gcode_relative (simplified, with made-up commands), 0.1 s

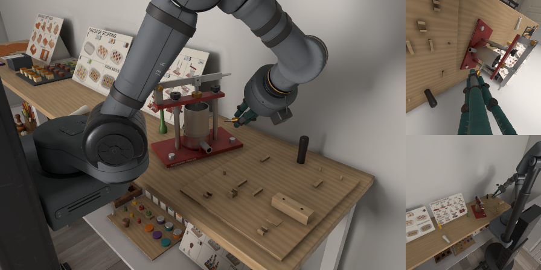R 450 -152 191, 28 65 -71, -75 60 26, 17. Base. Camera -152 -612 546, 62 62 -47, 71 -71 0

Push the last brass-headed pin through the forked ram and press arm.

G91 G1 X1.4 Y18.0 Z6.5 A1.9 B6.3 C-5.8 S0.3
